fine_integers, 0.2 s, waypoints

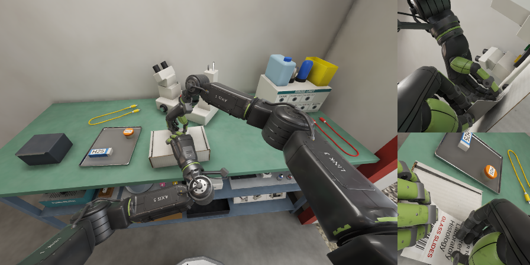R 581 23 87, -4 -14 -99, 24 96 -15, 17, tips 15 30 124, 21 62 125, 4 62 125, -13 64 122, -28 66 109. L 511 30 100, 74 42 -51, -58 2 -82, 0, tips 16 -38 124, 21 -51 126, 5 -53 124, -12 -48 122, -28 -50 109. Base. Camera 105 -8 515, 73 -8 -68, -10 -99 0
58120,2260,8694,-3815,-30911,2261,1728,1497,3000,12391,2096,6213,12463,403,6244,12491,-1255,6404,12189,-2771,6627,10941,51078,2979,10024,-16679,13459,-4429,0,1562,-3830,12421,2103,-5115,12559,455,-5302,12362,-1221,-4813,12202,-2784,-5033,10918,0,0,0

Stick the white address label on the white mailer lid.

58076,2072,8265,-3796,-30867,2359,1942,1508,2981,12394,2111,6346,12514,347,6398,12511,-1257,6400,12192,-2763,6614,10939,51133,2969,10025,-16685,13464,-4417,1018,1563,-3072,12417,2102,-5918,12611,456,-5912,12458,-1221,-5781,12202,-2834,-5952,10918,-3,-1,-2
